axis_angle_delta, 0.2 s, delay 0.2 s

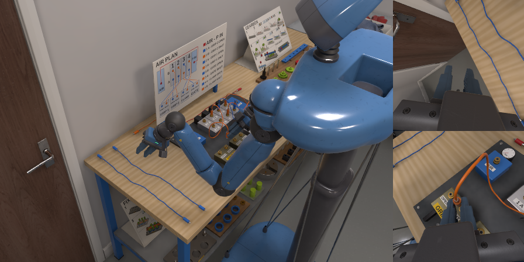R 376 -34 128, 35 62 -71, 86 -50 -1, 11. L 514 377 231, 53 31 -79, -56 -57 -60, 24. Base. Camera -318 1061 1279, 47 -58 -66, -77 -64 2

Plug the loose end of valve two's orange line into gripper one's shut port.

right position: -0.2 -0.2 -3.6; rotation: -0.64 -0.76 -0.08 0.8; gripper: 0.0
left position: 0.1 0.0 0.0
base: 0.0 0.0 0.0
